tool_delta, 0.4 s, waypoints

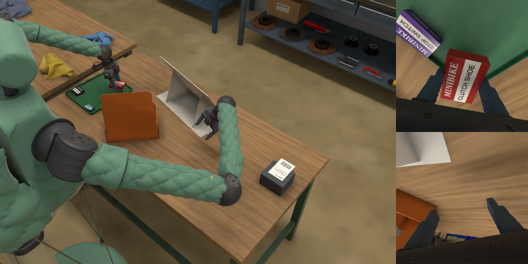R 34 1355 1345, -50 86 6, 56 38 -74, 80. L -454 1397 1761, 20 98 -4, 20 0 98, 55. Base. Camera 2251, 1 71 70, 100 -1 0

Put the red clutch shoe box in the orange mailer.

R501500500 L472410473512500556491 B500500500
